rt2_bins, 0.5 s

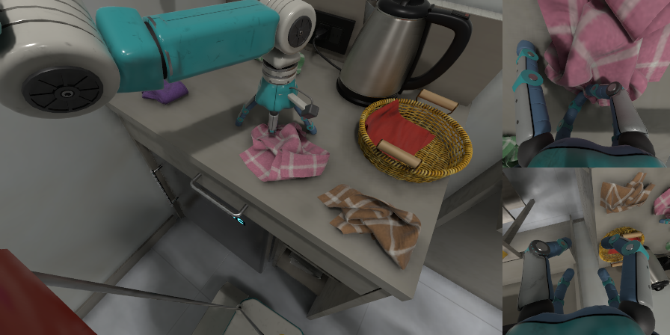R 359 -199 334, 33 8 -94, 81 48 33, 59, tips 0 -36 123, 37 0 123, 0 36 123, -37 0 123. L 485 193 139, 0 0 -100, -93 -36 0, 1, tips 0 7 119, 85 0 117, 0 -7 119, -77 0 121. Base. Head 31 54. Camera 137 38 514, 50 30 -81, 52 -85 0

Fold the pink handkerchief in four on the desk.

0 128 128 128 128 128 128 135 128 128 128 128 128 128 128 128 128 128 128 128 128 128 131 128 128 128 255 128 117 122 124 128 130 128 143 119 130 128 129 128 128 128 128 128
